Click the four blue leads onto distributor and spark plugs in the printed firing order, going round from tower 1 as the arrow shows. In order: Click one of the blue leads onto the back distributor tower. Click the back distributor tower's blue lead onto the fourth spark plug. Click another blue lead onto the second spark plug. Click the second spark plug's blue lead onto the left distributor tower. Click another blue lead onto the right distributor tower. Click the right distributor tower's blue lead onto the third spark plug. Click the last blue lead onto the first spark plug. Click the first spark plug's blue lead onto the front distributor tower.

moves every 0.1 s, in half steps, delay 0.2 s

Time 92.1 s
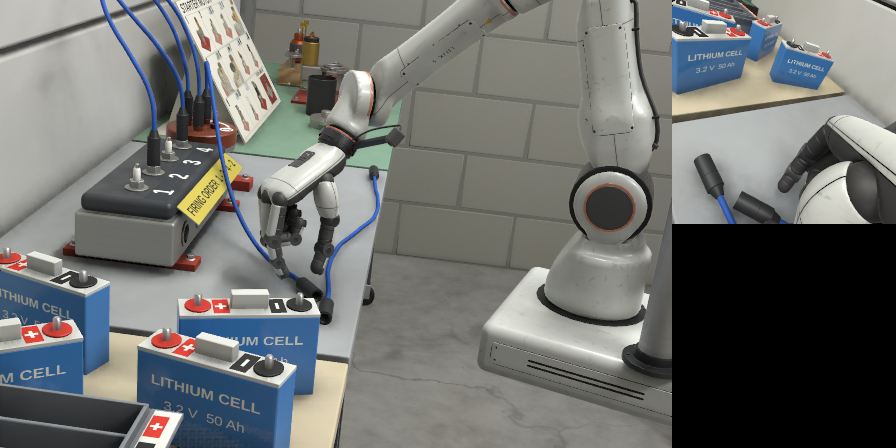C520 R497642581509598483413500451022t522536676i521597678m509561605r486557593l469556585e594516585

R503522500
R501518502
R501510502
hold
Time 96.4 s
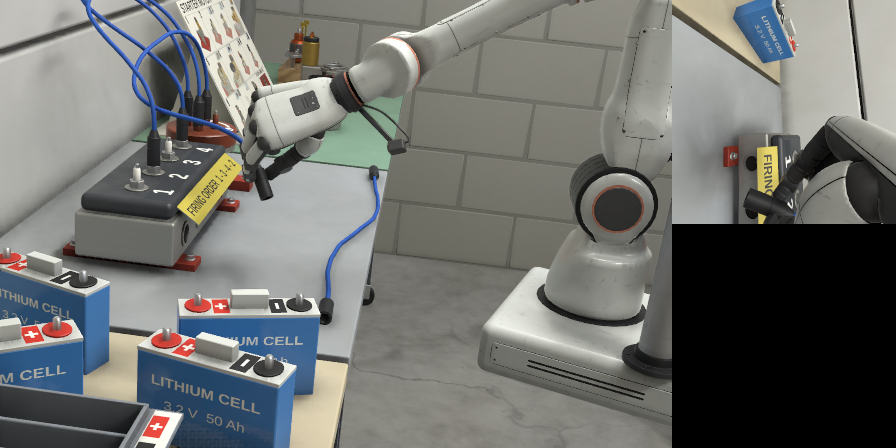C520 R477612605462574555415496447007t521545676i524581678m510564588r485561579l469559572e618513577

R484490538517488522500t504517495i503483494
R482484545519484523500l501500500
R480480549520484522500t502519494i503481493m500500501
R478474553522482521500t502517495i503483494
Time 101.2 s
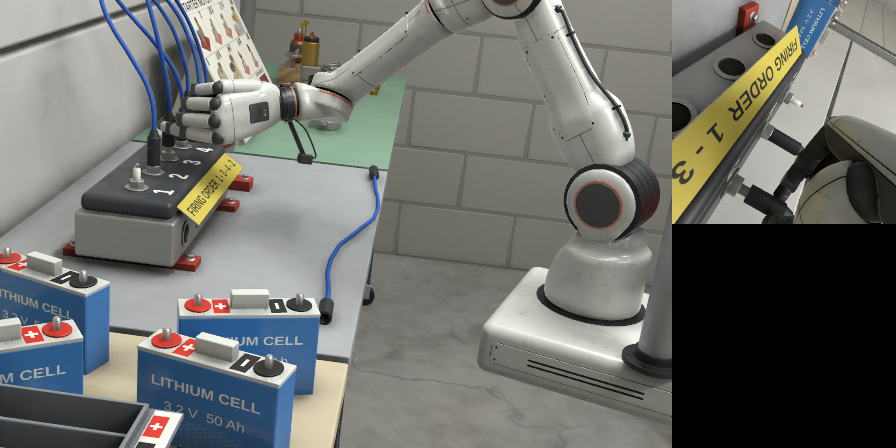C520 R435606646407515532468502405008t522544676i522581678m509564589r486562579l468559572e573529608

R505530506491500502500t505532489i506466485
R506534511491502502500t504534487i502462482
R506538511492502499500
R503526508494500499500i504462482
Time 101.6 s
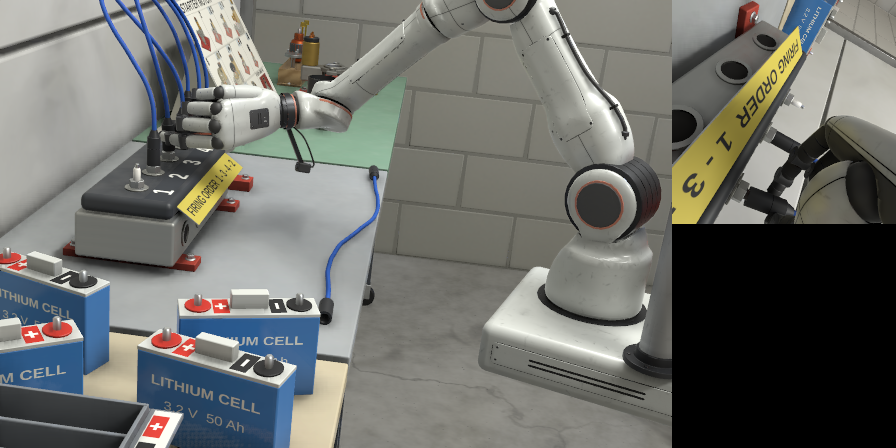C520 R435609646406514531468497405005t519547675i529582679m509564589r486562579l468559572e571531609

R503528508
R502530506498502497500
hold
hold
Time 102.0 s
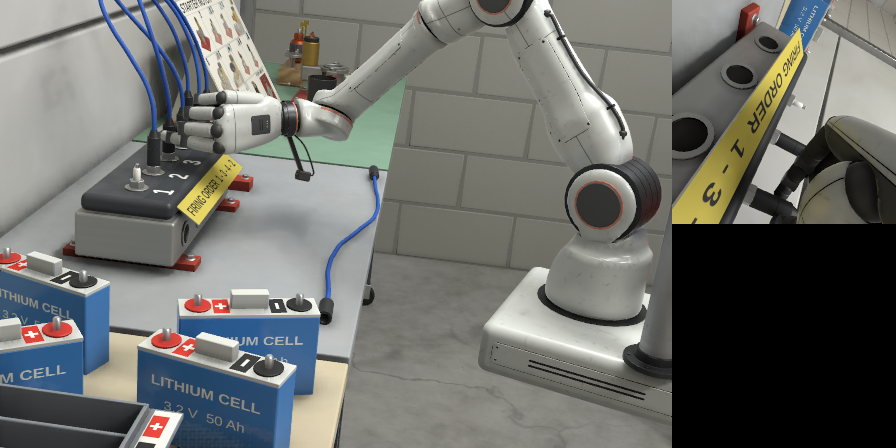C520 R435611646406513530469493405005t514548675i522583679m509564589r486562579l469559572e569533611

R501526504501502494500
R500514503503502495500
R500504500507500492500
R500500500508500494500
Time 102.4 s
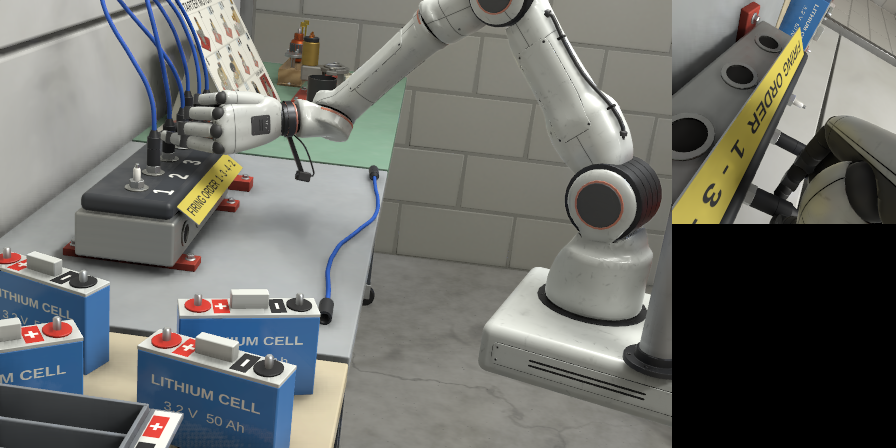C520 R435611646406514531468494406005t514547675i522583679m509564589r486562579l469559572e569533611

R500500500
R498500501
R498500501502500499500
hold
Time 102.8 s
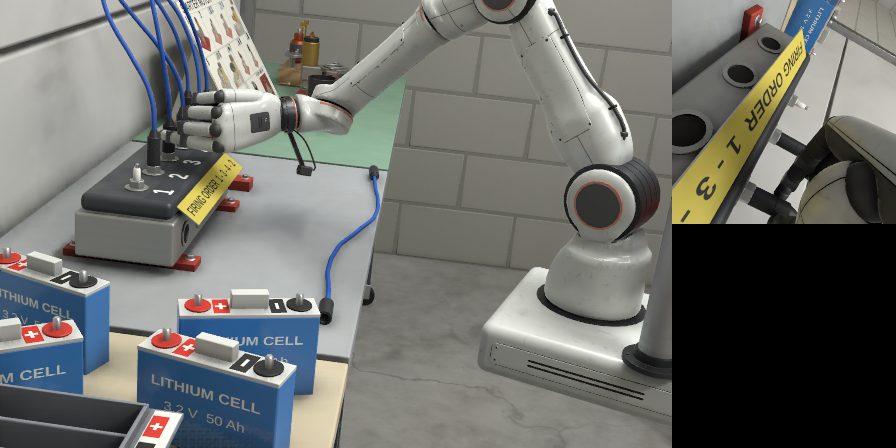C520 R435610646406515532468498405005t517547675i523583679m509564589r486562579l469559572e571532610

hold
R500496500
hold
R500496500t506534487
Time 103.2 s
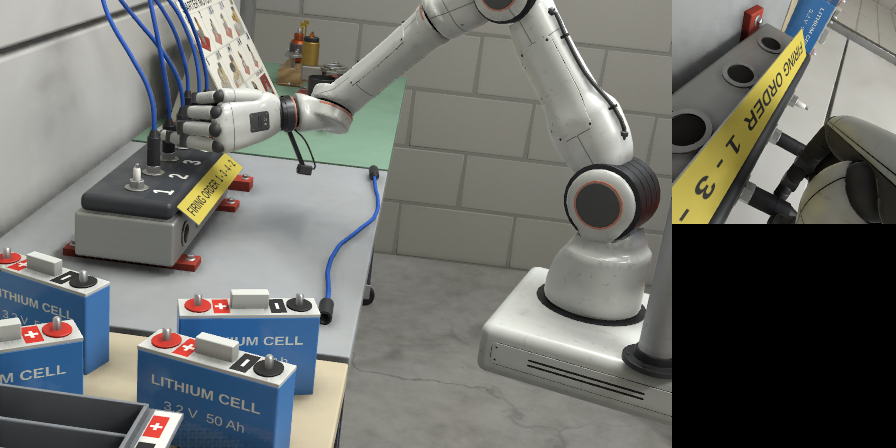C520 R435610646406515532468498405006t517547675i523583679m509564589r486562579l469559572e571531609

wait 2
Rt503518495i503480493
Rt501500500i500499500
Rt500499500i500501500
Rt500499500i500501500
Rt500499500i500502500
Rt500498500i499502500
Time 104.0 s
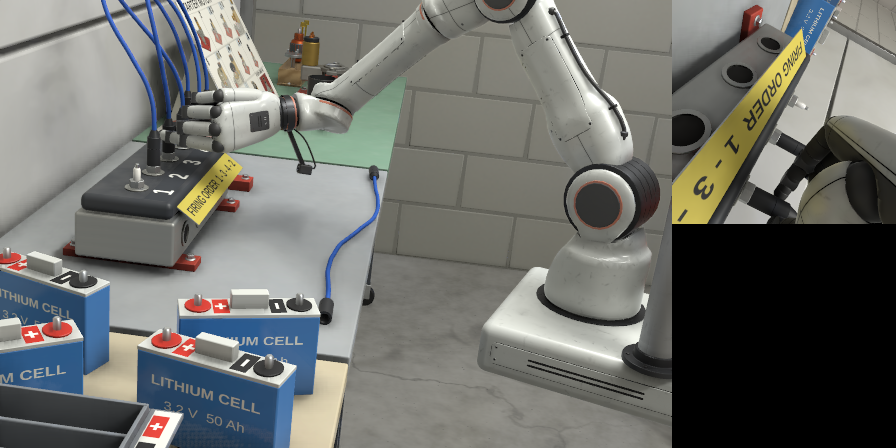C520 R435610646406516532468499405009t517544676i523584679m509564589r486562579l469559572e571531609

Rt502492500i499511499m500498504r500497504l501498505
R503498500t504488500i499512499m500496506r500498504
Rt503493500i499509499m500499510r500497509l501497508
Rt502499501m500500506r500499506l500499505
Rt501503501m500500504l500500504
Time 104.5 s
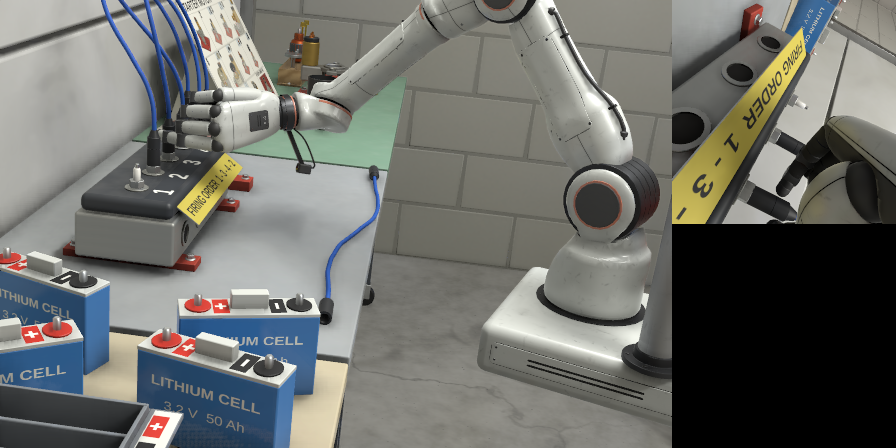C520 R435610646406515532468499405020t519537676i522593678m509561593r486559583l469558576e571531609

Ri500499500m500500503r500500503l501500502
R516494495m500500503r500500503l501500502
R538488487m500500503r500500503l501500502
R563480476502496499500m500500503r500500503l500500502
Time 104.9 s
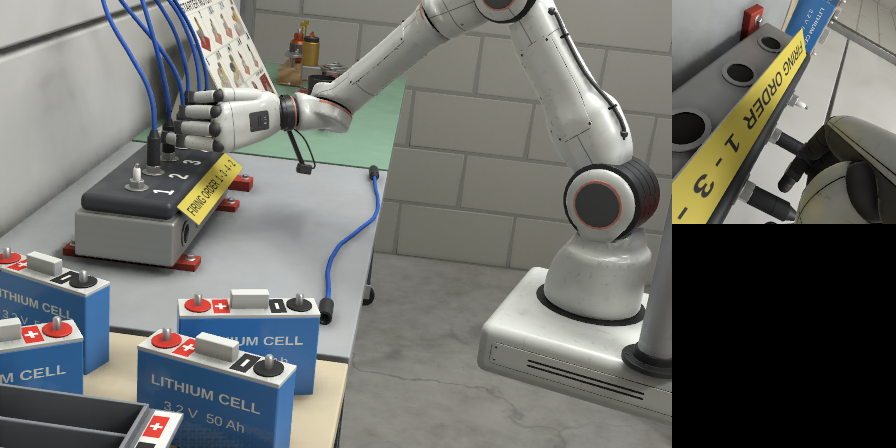C520 R435610646406515532468499405022t521536677i521597678m509561599r486558589l469557581e571531609

R584478464503490495500m500500503r500499502
R591480453504480492500r500499502l501499501
R589484445506472488500m499501502l501499501
R578490443507466487500
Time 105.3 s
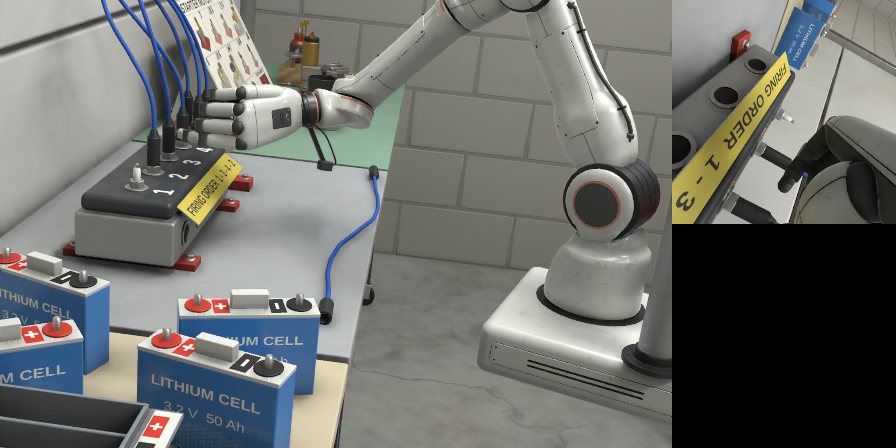C520 R447607641406516529471500404021t521536677i522597678m509561603r486558593l469556584e579525605

R568492441507464487500
R558496441507462487500m500501501
R552498443507462487500
R546500445507464487500
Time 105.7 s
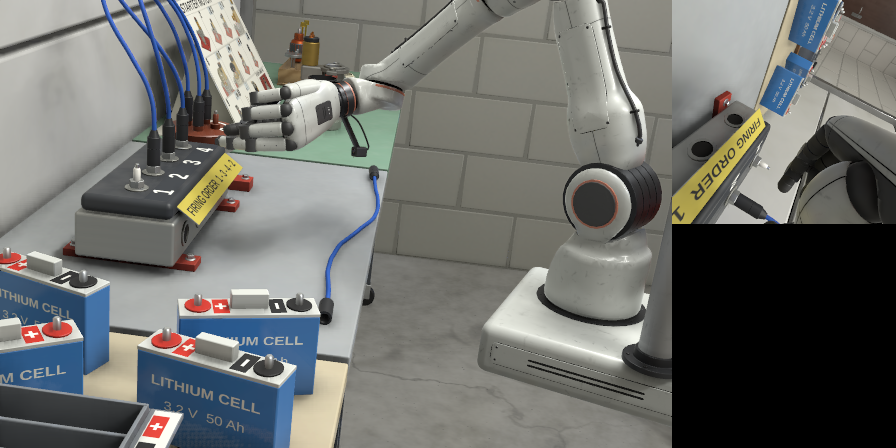C520 R464605628403523508493507400022t521536677i522597678m509561605r486557594l470555585e589520600

R543500448507464487500
R540502448507462487500
R538504449507462487500
R537506447509462485500
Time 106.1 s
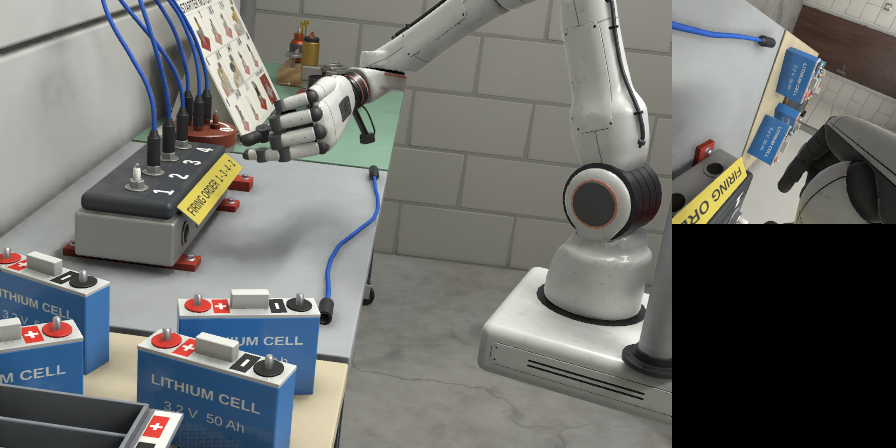C520 R475605615407532485520512403022t521536677i522597678m509562605r486557594l470555585e591519598

R536506449510464487500
R536508449507464487500
R534510447507462487500
R534512447507462487500
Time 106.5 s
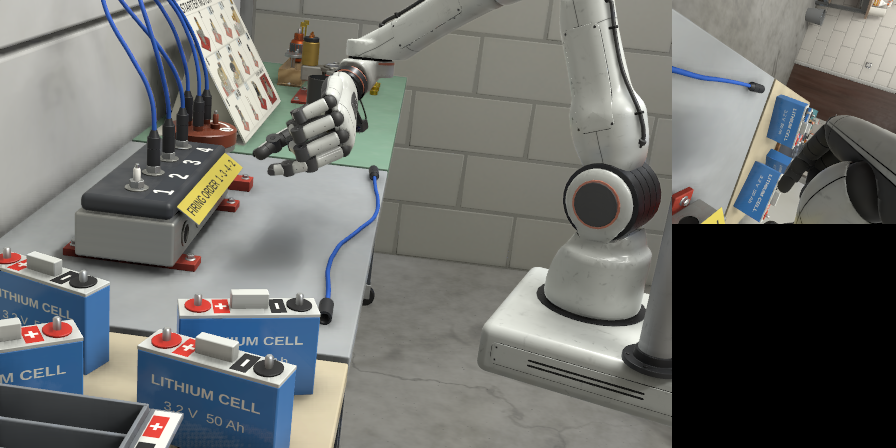C520 R483607604416542466543515411022t521536677i522597678m509562605r486557594l470555585e590519597

R532512447507464487500
R530514445507464487500
R529514444507462487500
R529516444507462487500
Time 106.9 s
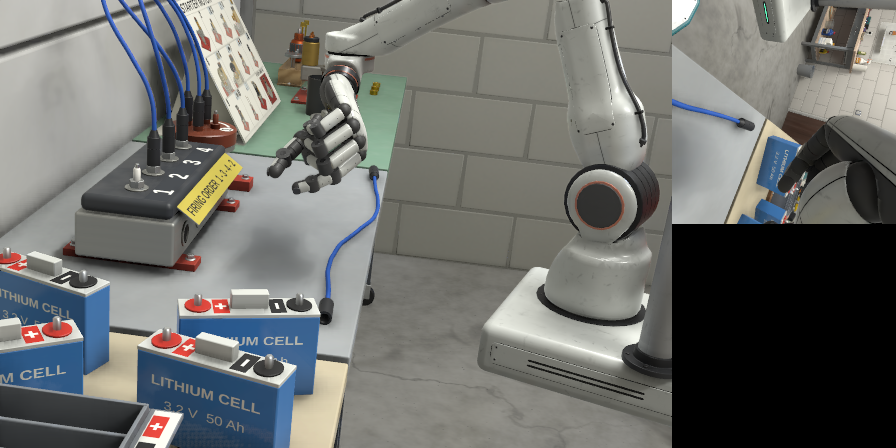C520 R492610591434553447569514429022t521536677i522597678m509562605r486557594l470555585e587520596

R529518444507464487500
R529524444507464487500
R527526448508464488500
R525534452507464489500
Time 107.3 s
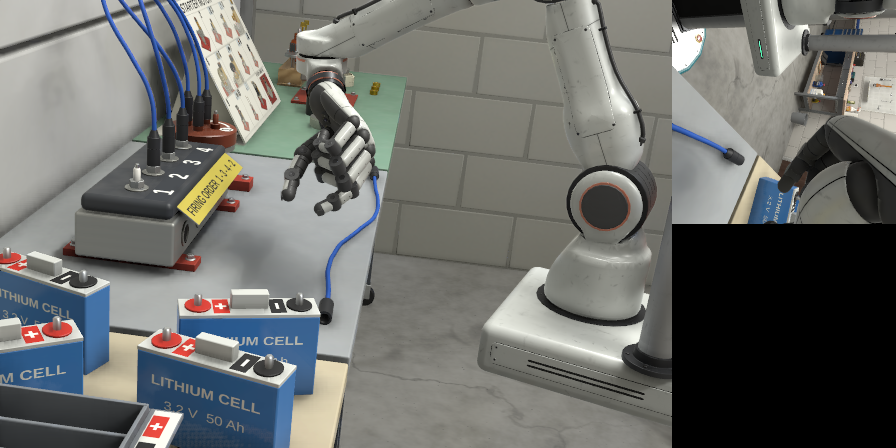C520 R498613580453561436585511448022t521536677i522597678m509562605r486557594l470555585e581521593

R525544452507464489500
R521560455510466490500
R520578461510468490500
R514582473507476492500
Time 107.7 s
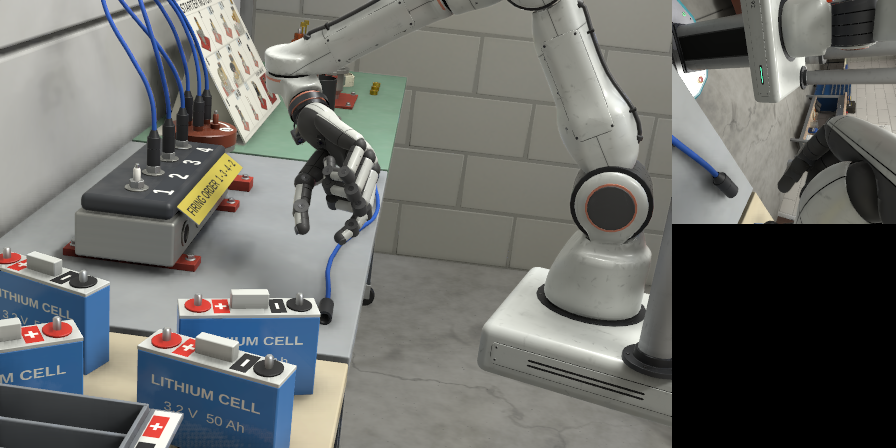C520 R506622567480568430597505477022t521536677i522597678m509562605r486557594l470555585e573524590

R507568487503488498500
R506544498
R506518501
hold
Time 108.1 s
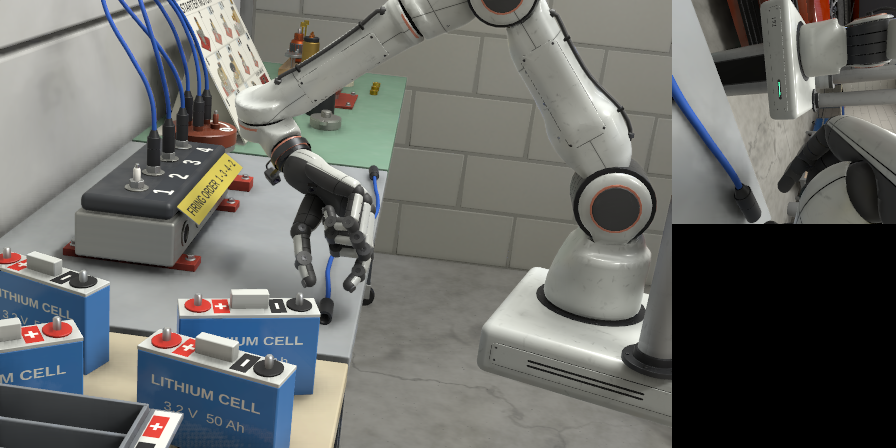C520 R509639561496572431600500495022t521536677i522597678m509562605r486557594l470555585e562531587

hold
hold
hold
hold
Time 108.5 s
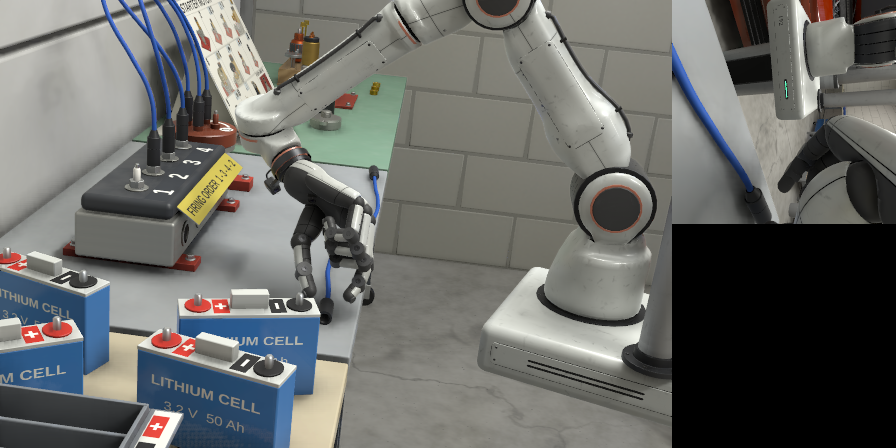C520 R509642560496573431600500495022t521536677i522597678m509562605r486557594l470555585e561531587

hold
R502498503
hold
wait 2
R503498500505514493500
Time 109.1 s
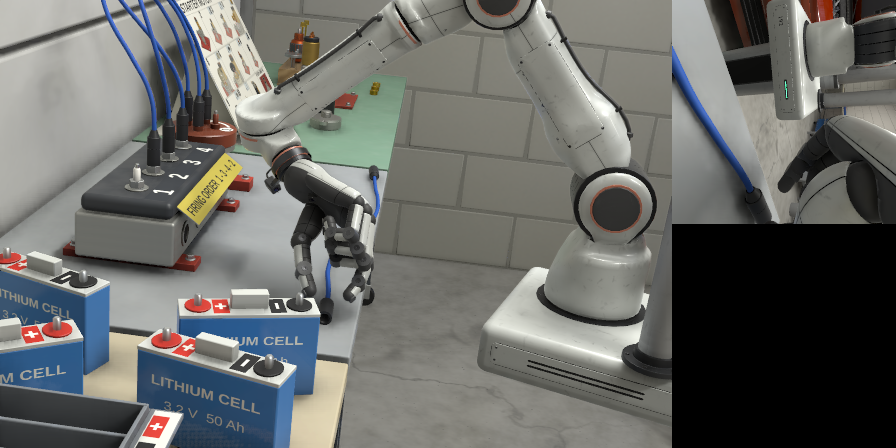C520 R509642561496573432600500495022t521536677i522597678m509562605r486557594l470555585e561531587

R503494500510528487500
R504492502510534484500
R504492502510534484500
R502494503509532483500
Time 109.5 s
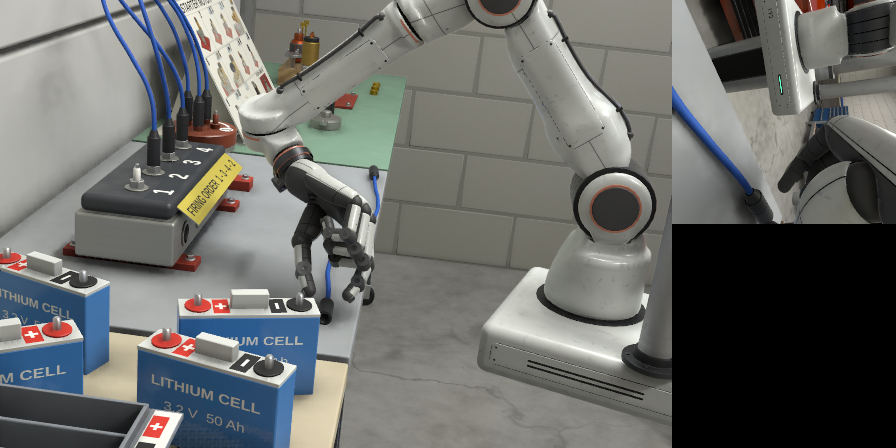C520 R509642561494575434599497488022t521536677i522597678m509562605r486557594l470555585e563530588

R502492503508532484500
R501492502508532484500
R504492502506532482500
R504492502506532482500
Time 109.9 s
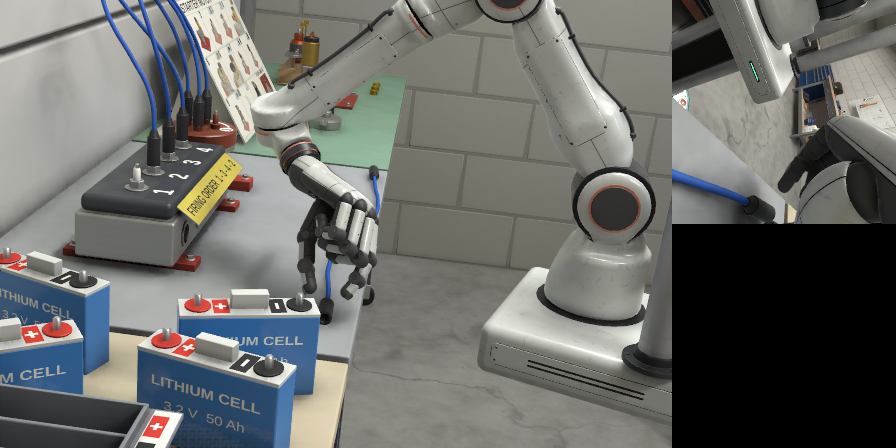C520 R509641562488581443592487463022t521536677i522597678m509562605r486557594l470555585e566528589

R504490502506532482500
R504490502505532481500
R504490502503532482500
R504490502502532480500
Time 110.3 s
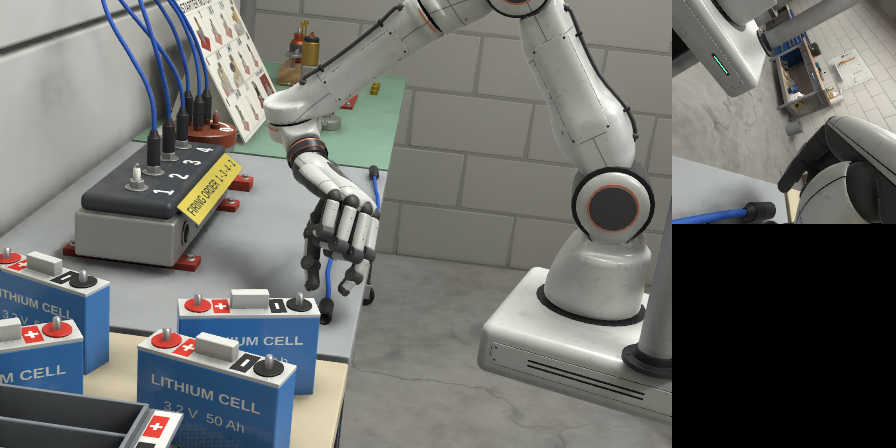C520 R509639562486587452575478438022t521536677i522597678m509562605r486557594l470555585e569526589

R504490502502532480500
R504490502502530480500
R503488500502532480500
R503488500501532479500
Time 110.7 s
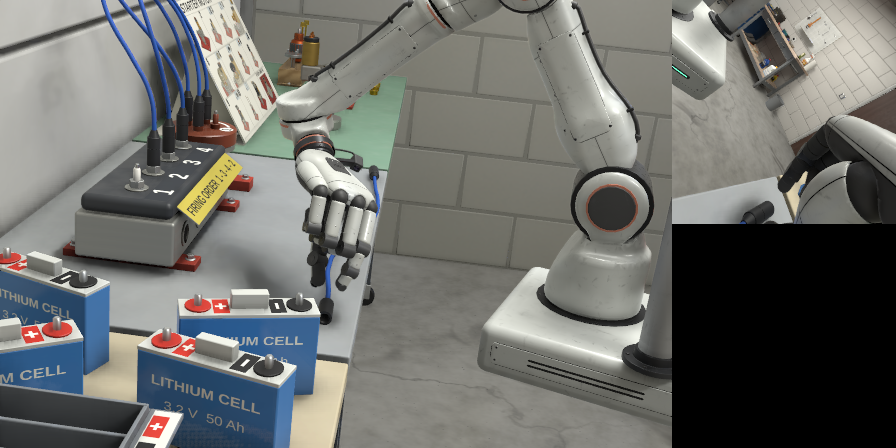C520 R510638563489590458554470421022t521536677i522597678m509562605r486557594l470555585e573525590

R504488502501530479500
R503488500501530479500
R503488500498532478500
R503488500498532478500
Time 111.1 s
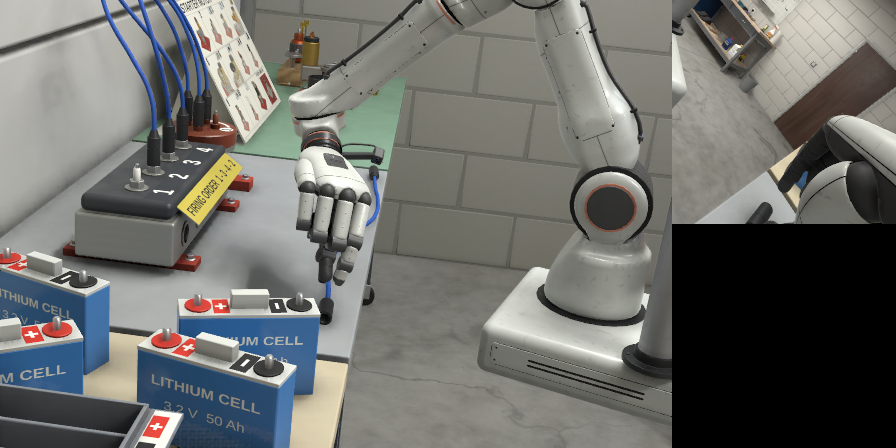C520 R510636563494592461529465411022t521536677i522597678m509562605r486557594l470555585e576523590

R501486502498530478500
R501488502497530480500
R500486500495530478500
R500486500495530478500
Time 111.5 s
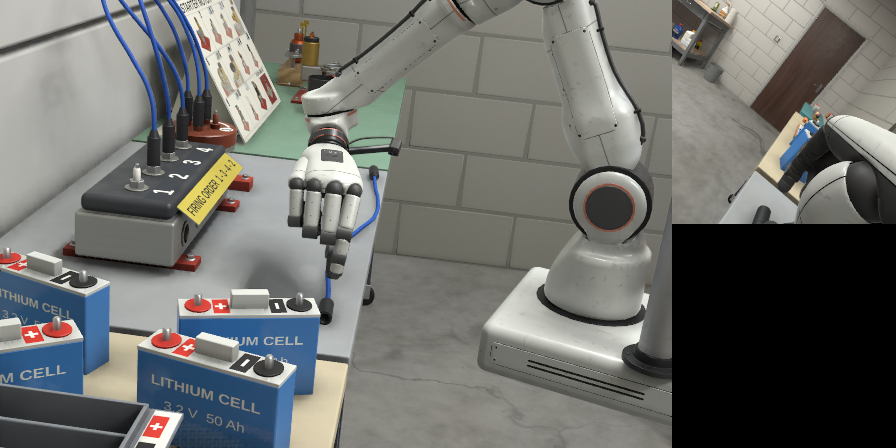C520 R511633563500592462501462408022t521536677i522597678m509562605r486557594l470555585e579521590

R500486500495530478500
R501488502495530478500
R500488503494530477500
R498490504494530477500
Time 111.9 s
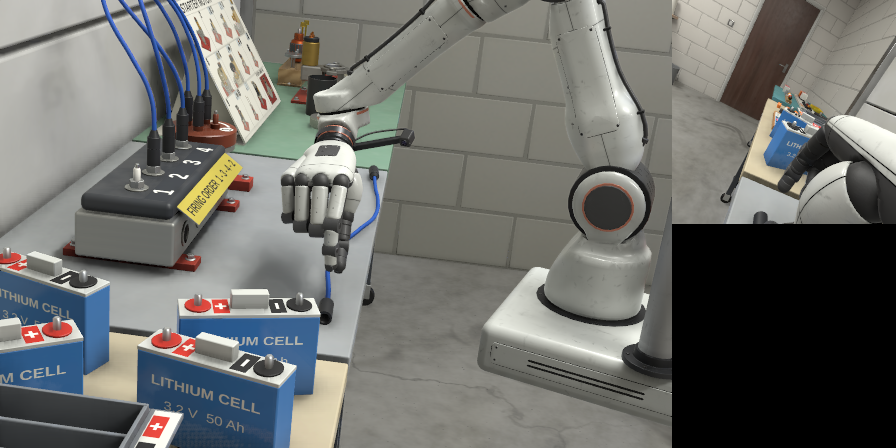C520 R510631563507590458473461412022t521536677i522597678m509562605r486557594l470555585e583520590

R501490504495528478500
R501488504497528477500
R501490504497528477500
R501492504497530477500
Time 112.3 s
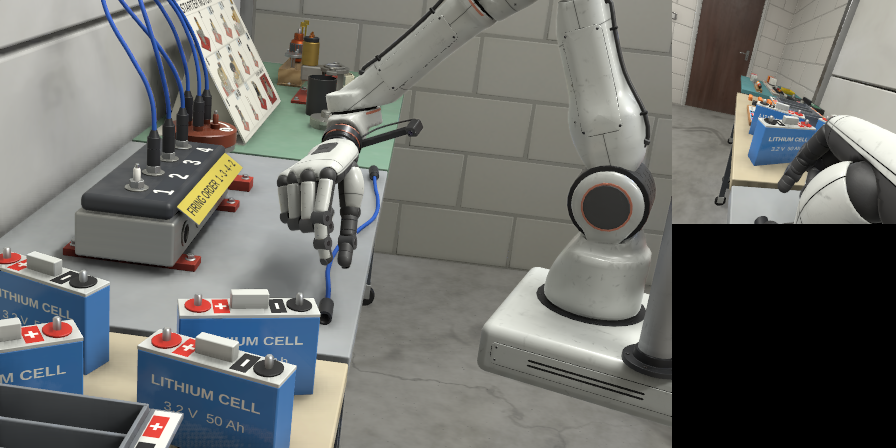C520 R510628563513587452448465422022t521536677i522597678m509562605r486557594l470555585e586519590

R504492505497530477500
R505494503498530476500
R502498503500528477500
R502506503501530476500
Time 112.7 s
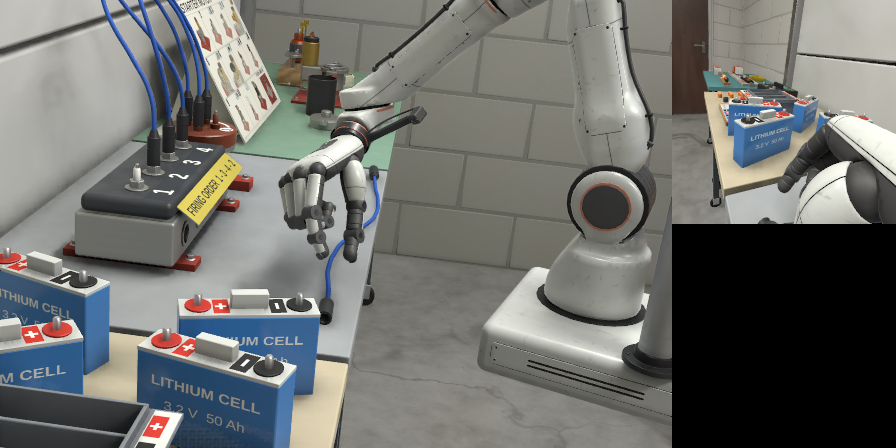C520 R511627564517583446426475437022t521536677i522597678m509562605r486557594l470555585e591517589

R504514502503530478500
R504534499504530479500
R505552496506528482500
R503560498506520488500
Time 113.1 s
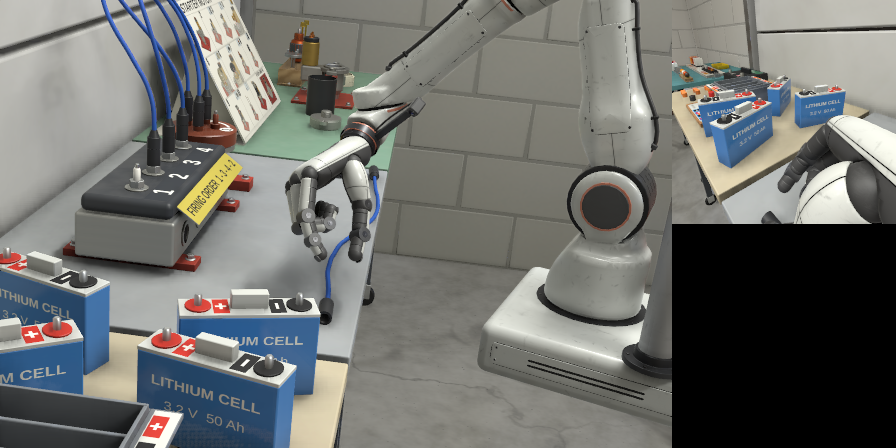C520 R511628564520579442411490456022t521536677i522597678m509562605r486557594l470555585e596515586

R504554499505510496500
R503532500
R501510502503500500500
R501498502
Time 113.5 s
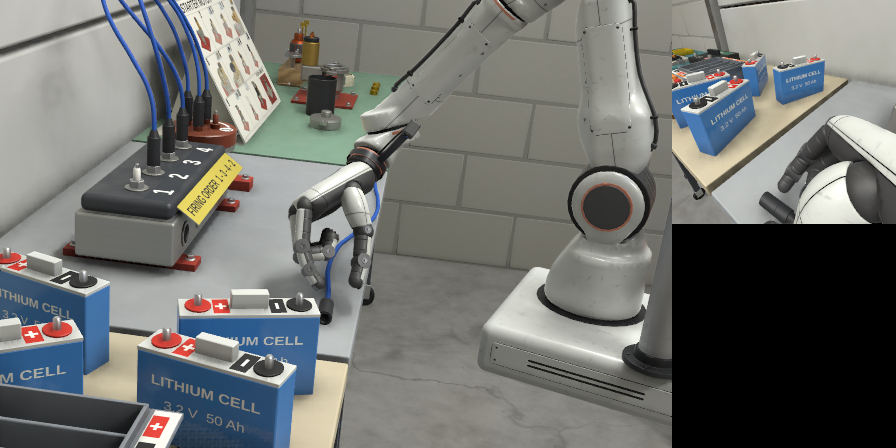C520 R511640563519579441405500469022t521536677i522597678m509562605r486557594l470555585e593516587

hold
R500500500
R490508497502502503500
R479518493505504503500
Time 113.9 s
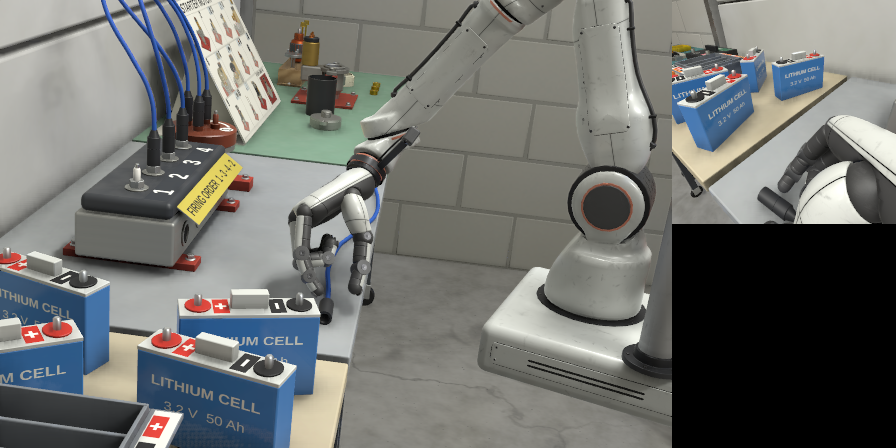C520 R511641563519579442405500469022t521536677i522597678m509562605r486557594l470555585e593516587

R485522494
R496522498
R501518502
R503514500
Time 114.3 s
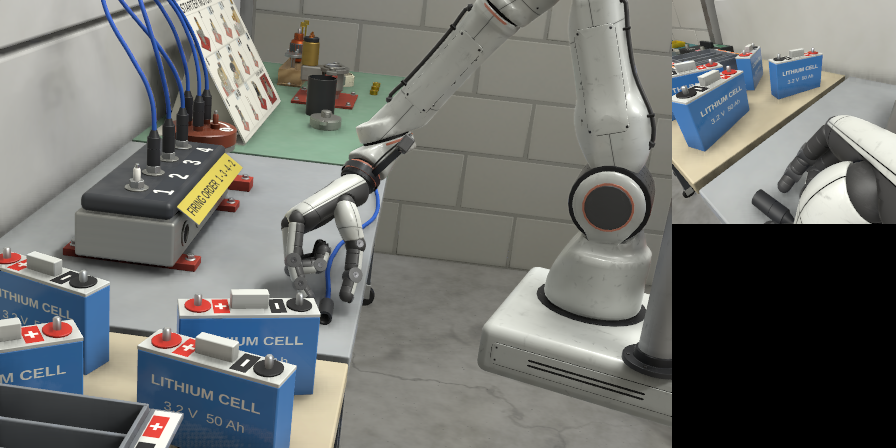C520 R508645562517581444404500471022t521536677i522597678m509562605r486557594l470555585e590517587

R503508500
hold
hold
Rt499503500i500498500
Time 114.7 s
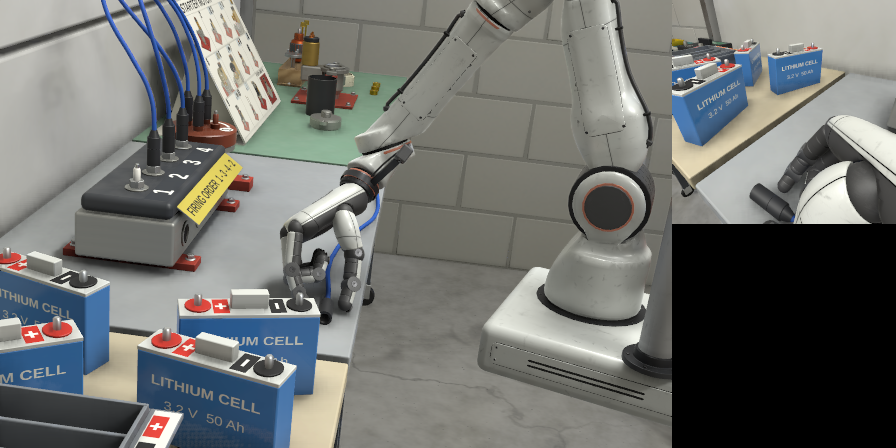C520 R508648563517581444404500471022t522537677i522597678m509562605r486557594l470555585e587518588

Rt499505500i500496500
R500500500t499506500i500496500
R499500498t499506500i500495500
R499500498t499505500i500495500
Rt499506499i500495500
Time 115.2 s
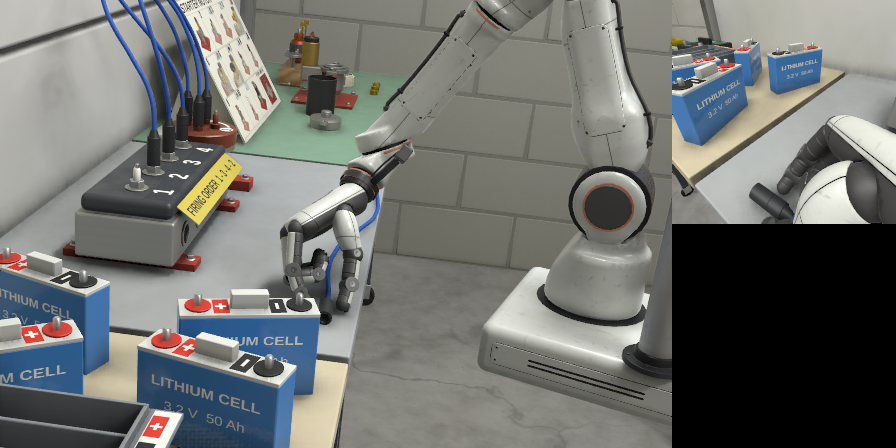C520 R508648563517581444404500471016t523541677i522593678m509562605r486557594l470555585e587518588

Rt498506499i500495500
Rt498506499i500495500
R502500499t499506498i501493498r500500499
R502502499t501519494i503480493m500500496r500500496l500501497
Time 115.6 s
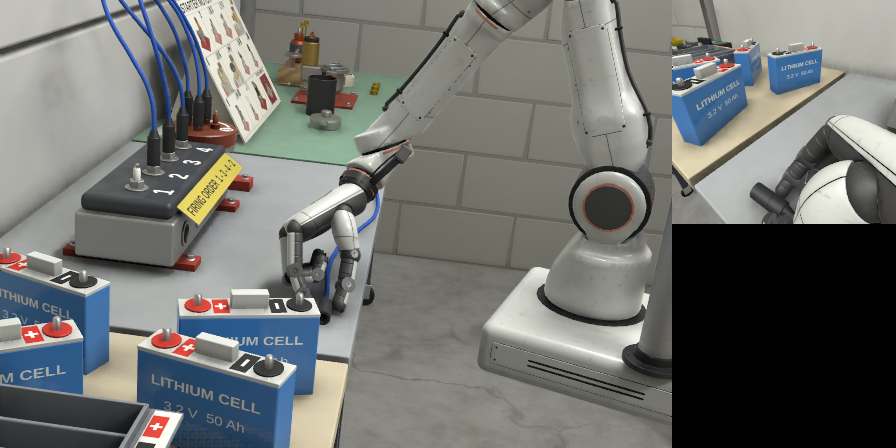C520 R508648562517581444404500471009t523545677i522589679m509562605r486557594l470555585e587518588

Rt502532488i505469487l501500496
Rt503536486i506467486m500500495r500500496l501501496
Ri506466486m500500495r500500496l501501496
Ri505466485r500500496
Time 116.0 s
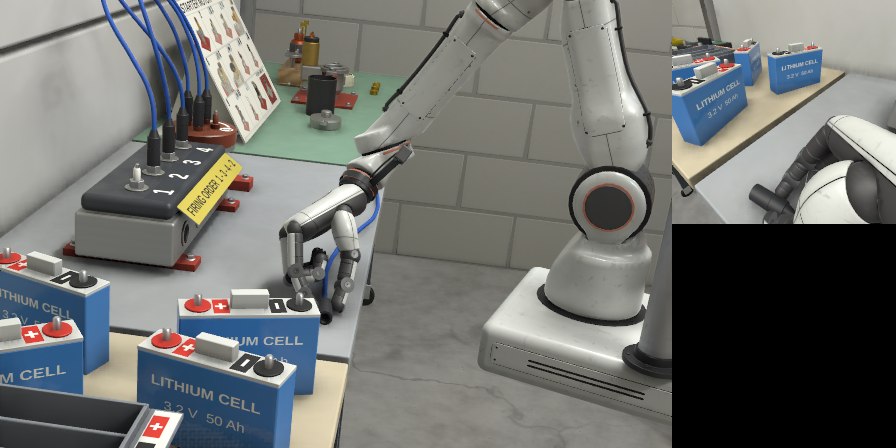C520 R508648562517581444404500471005t523547676i522586678m509562602r486557590l470556581e587518588

R501502502i499465484m500500496r500501496l500501497
Rt505532487m500500496r500501496l500501497
R503488500500500500500
R503466500t505532487m500500496r499501496l500501497
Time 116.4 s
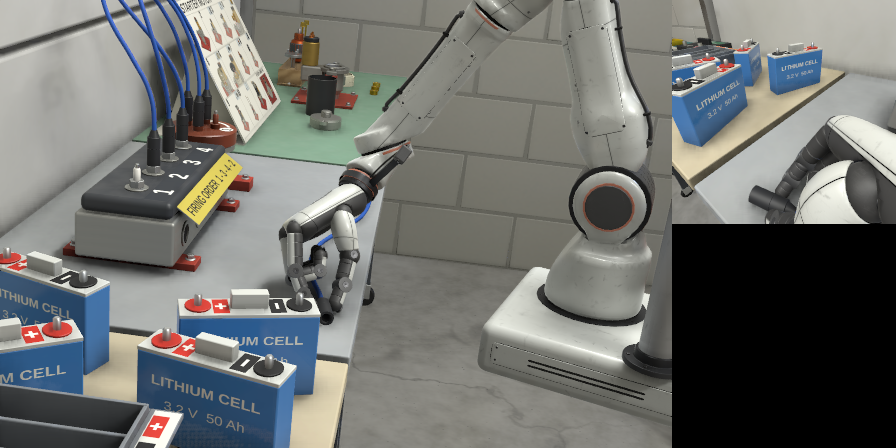C520 R508648562517581444404500471004t521550675i522587678m509562597r486558586l470557577e587518588

R497438502505498503500i507465485m500500496l500501497
R491412507513494510500
R485402510518490516500t507533487m500501497r500502498l500501498
R480410511522486521500
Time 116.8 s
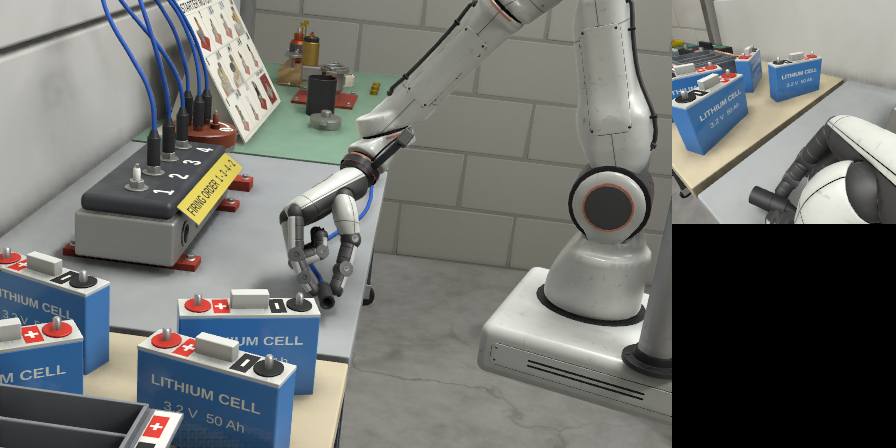C520 R507641562516582445404500471004t521549675i522586678m509563592r486558582l469558574e593516586

R476426514525484521500
R470438517524486524500
R467448519524486524500
R465454520523486523500
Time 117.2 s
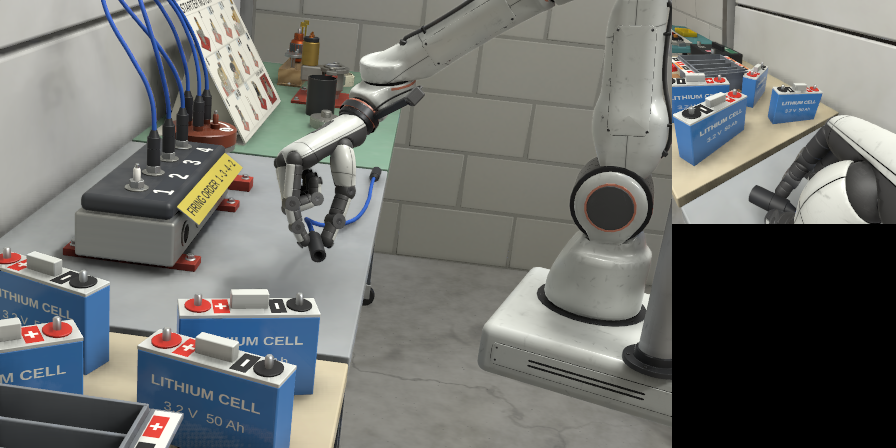C520 R501622566507593463409490460005t522549676i522586678m509564589r486560580l469559572e608513580

R463458522523484523500t506530489i506468487m500501499r499501499
R463464522524484524500t505524492i505474490
R462464523524486524500t505528490i505470488
R461466521526486523500t505531488i505467486
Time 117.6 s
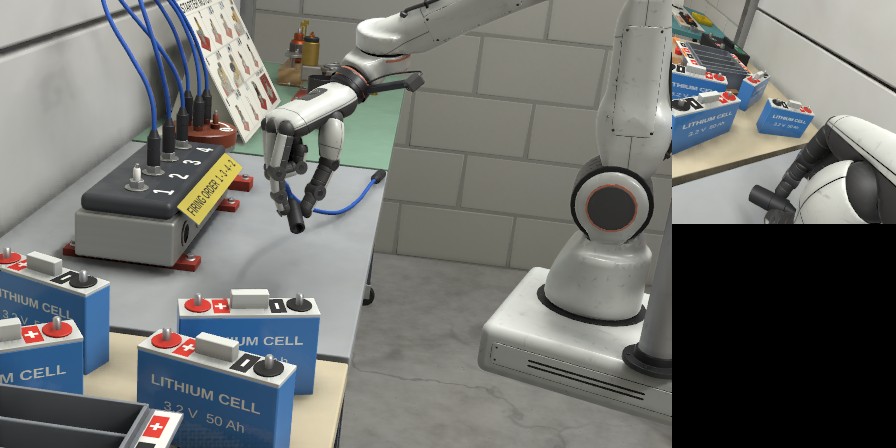C520 R493613572493598480416483448005t522549676i522587678m509564589r486561580l469560572e612513578

R459468522526486523500t505533487i506465485
R457472524527486522500t505530489i506469487
R456474522526486520500t505533487i506465485
R455474521526486520500i503465484
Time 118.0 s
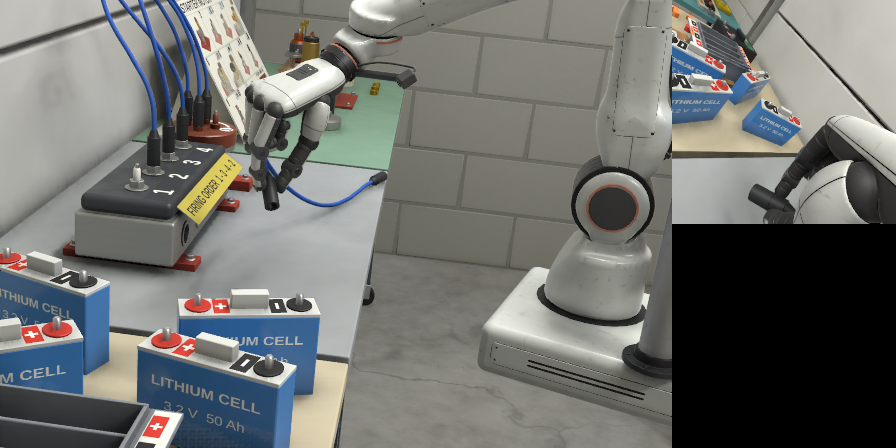C520 R483606577478597497426481436005t523549676i525586678m509564589r485561579l469560572e612513578

R455474523527486522500
R455474523529486520500
R453478522529486520500
R449480520529488520500
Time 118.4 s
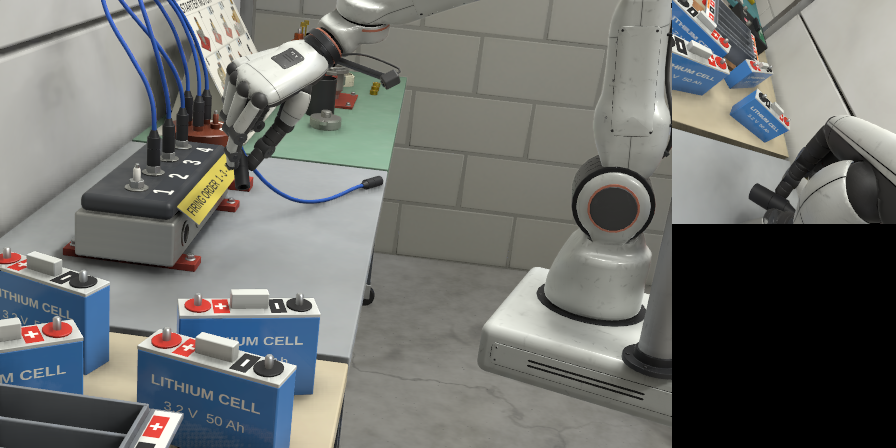C520 R471600583463592513436485425005t523549676i522586678m509564588r485561579l469560572e609513579

R446480522529488520500
R443484525531486519500
R440488527531486519500
R434494530531488519500
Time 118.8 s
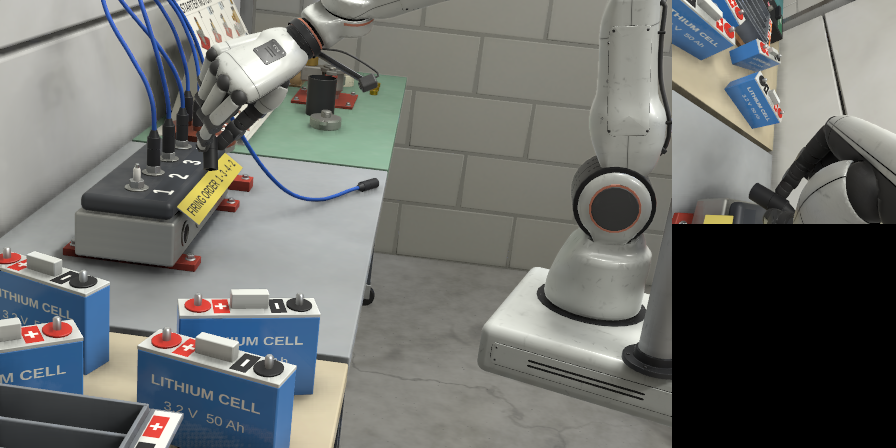C520 R459596588449581528446494416005t524549676i522586678m509564588r485561579l469560572e604514580

R427502533529490518500
R420514538525490516500
R423520538517492512500
R441522532509496508500
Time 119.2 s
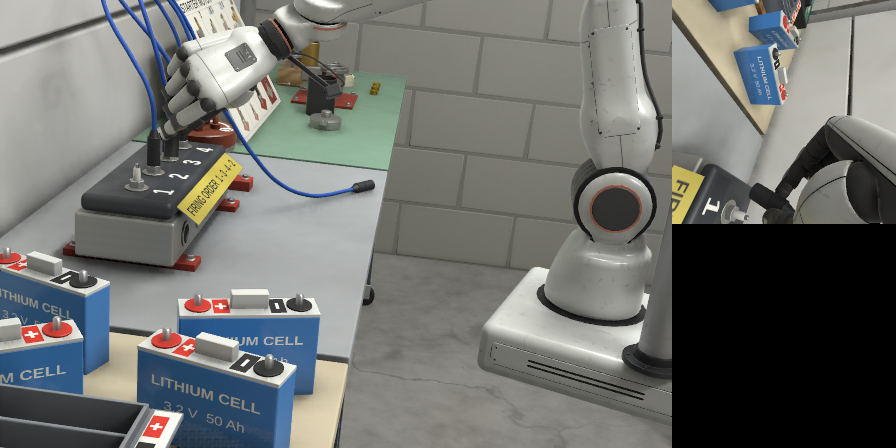C520 R442595595437567539453507412005t524549676i522586678m509564588r485561579l469560572e595515581

R465514520
R489506509
hold
Rt502526490i505471488r500501499
